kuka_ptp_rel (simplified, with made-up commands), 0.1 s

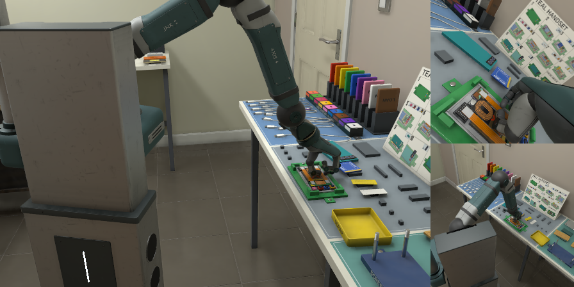R joints 68 52 107 -16 2, 288 -514 10, 1 2 -100, 36 -93 -1, 1, tips 18 34 106, 19 56 108, 7 44 70. Torso joints 678. Base. Camera -832 -452 573, 90 20 -38, 21 -98 -3

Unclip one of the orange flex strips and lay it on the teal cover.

GRIP(5.4)
